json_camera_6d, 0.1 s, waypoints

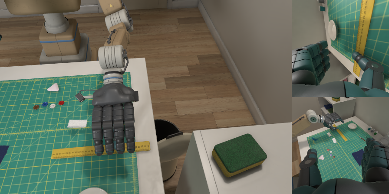R -502 -118 620, 75 63 20, -43 69 -58, 156, tips 0 -96 181, 43 93 184, 14 93 184, -14 93 184, -43 93 184. L -86 138 662, 7 99 -15, -4 15 99, 79, tips 0 54 181, 43 -51 183, 14 -51 183, -14 -51 183, -43 -51 183. Camera 1423, -1 -65 -76
{"right": {"position": [-0.502, -0.118, 0.620], "rotation": [0.505, -0.343, -0.792, -0.432, 0.694, -0.576], "gripper": 0.156, "thumb": [0.000, -0.096, 0.181], "index": [0.043, 0.093, 0.184], "middle": [0.014, 0.093, 0.184], "ring": [-0.014, 0.093, 0.184], "little": [-0.043, 0.093, 0.184]}, "left": {"position": [-0.086, 0.138, 0.662], "rotation": [-0.996, 0.064, -0.055, -0.045, 0.151, 0.988], "gripper": 0.079, "thumb": [0.000, 0.054, 0.181], "index": [0.043, -0.051, 0.183], "middle": [0.014, -0.051, 0.183], "ring": [-0.014, -0.051, 0.183], "little": [-0.043, -0.051, 0.183]}}

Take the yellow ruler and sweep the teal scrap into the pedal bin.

{"right": {"position": [-0.502, -0.118, 0.620], "rotation": [0.507, -0.342, -0.791, -0.432, 0.693, -0.577], "gripper": 0.156, "thumb": [0.000, -0.096, 0.181], "index": [0.043, 0.093, 0.184], "middle": [0.014, 0.093, 0.184], "ring": [-0.014, 0.093, 0.184], "little": [-0.043, 0.093, 0.184]}, "left": {"position": [-0.059, 0.138, 0.668], "rotation": [-0.996, 0.076, -0.046, -0.035, 0.144, 0.989], "gripper": 0.088, "thumb": [0.000, 0.062, 0.180], "index": [0.043, -0.051, 0.183], "middle": [0.014, -0.051, 0.183], "ring": [-0.014, -0.051, 0.183], "little": [-0.043, -0.051, 0.183]}}
